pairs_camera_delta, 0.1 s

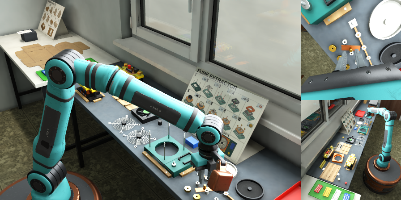R 205 295 1172, 2 87 50, 94 -19 30, 25. Base. Camera 894, -2 -87 -49

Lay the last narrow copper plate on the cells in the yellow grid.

position x=+0 y=+3 z=+2 rotation rx=-0.2 ry=-0.2 rz=-0.2 | base forward=+0 left=+0 turn_left=+0.0
